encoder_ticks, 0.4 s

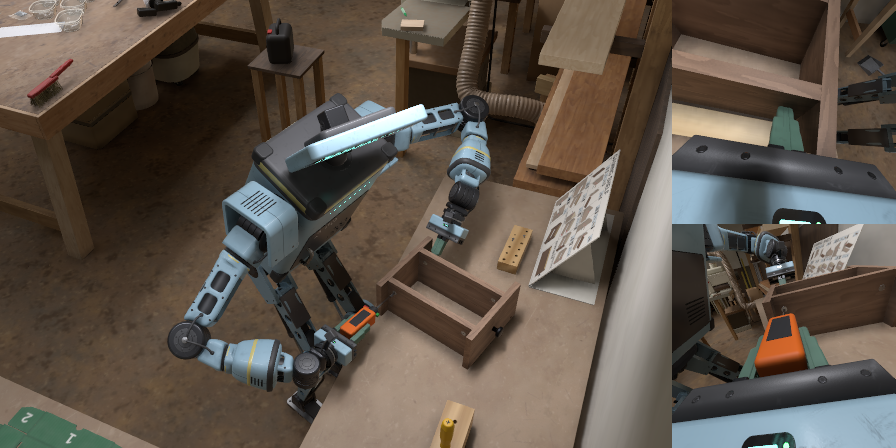R joints 21 62 -20 118 143 -56 83, 341 -186 889, 0 100 -7, 100 0 1, 42. L joints 113 71 -109 134 102 -36 137, 347 157 872, 0 -70 -71, -100 0 0, 0. Torso joints 399. Base. Camera 1096 -1038 2312, -51 53 -68, 75 66 -5
2291,2752,1823,3385,3676,1411,2992,42,3333,2858,807,3572,3207,1636,3611,0,399,0,0,2048

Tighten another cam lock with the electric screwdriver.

2292,2750,1820,3389,3672,1417,2995,32,3332,2853,807,3573,3204,1642,3614,0,399,0,0,2048
